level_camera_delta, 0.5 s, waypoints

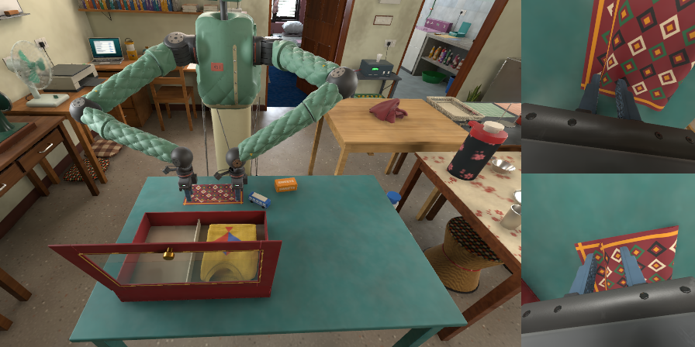R -302 798 809, 1 100 -5, -8 5 100, 35. L -82 799 815, 1 100 -5, -8 5 100, 24. Base. Camera 813, 2 63 78, 100 -3 0

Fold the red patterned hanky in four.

R501499493500500500507 L500500496499500500503 B500500500
